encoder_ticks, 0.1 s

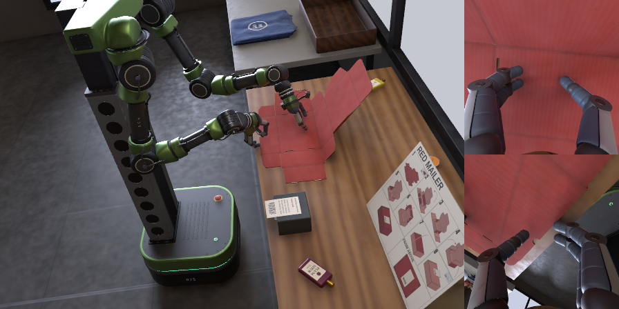R joints -14 -18 124 33 -53 150, 429 -50 26, 21 30 -93, -73 -58 -35, 39, tips 0 -29 146, 12 26 146, -12 27 146. L joints -16 14 94 29 -77 101, 614 38 23, 39 7 -92, 4 -100 -6, 59, tips 0 39 146, 12 -37 146, -12 -37 147. Torso joints 558. Base. Camera 518 -1466 1235, -11 74 -67, 99 2 -15
1888,1841,3457,2418,1445,3755,39,0,-29,146,12,26,146,-12,27,146,1865,2204,3113,2381,1174,3192,59,0,39,146,12,-37,146,-12,-37,147,558,0,0,2048

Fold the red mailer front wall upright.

1891,1848,3457,2420,1437,3755,41,0,-29,146,12,31,148,-12,27,146,1864,2203,3094,2379,1183,3186,68,0,46,146,12,-37,146,-12,-40,148,557,0,0,2048
